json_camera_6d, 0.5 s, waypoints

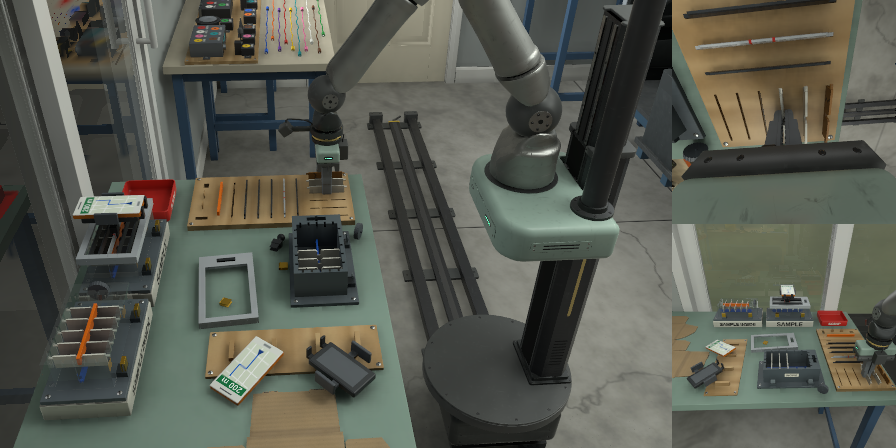R -21 -81 1482, -1 81 58, -8 -58 81, 3. Base. Camera 1674, 1 -81 -58
{"arm": {"position": [-0.021, -0.081, 1.482], "rotation": [-0.997, 0.038, -0.069, -0.078, -0.581, 0.810], "gripper": 0.003}, "base": [0.000, 0.000, 0.000]}

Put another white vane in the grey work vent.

{"arm": {"position": [-0.021, -0.088, 1.476], "rotation": [-0.997, 0.039, -0.068, -0.078, -0.582, 0.810], "gripper": 0.000}, "base": [0.000, 0.000, 0.000]}
